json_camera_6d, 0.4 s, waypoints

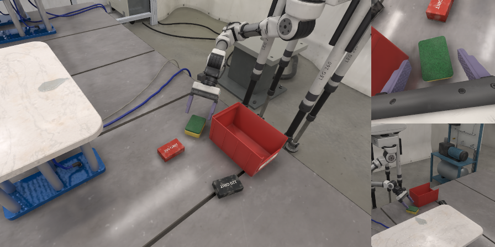R 53 -40 901, -31 95 2, -93 -31 21, 86. Camera 688, 6 -69 -72
{"arm": {"position": [0.053, -0.040, 0.901], "rotation": [-0.210, -0.050, -0.976, -0.927, -0.306, 0.215], "gripper": 0.086}}

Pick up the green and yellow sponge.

{"arm": {"position": [0.046, -0.006, 0.920], "rotation": [-0.208, -0.047, -0.977, -0.928, -0.305, 0.212], "gripper": 0.075}}
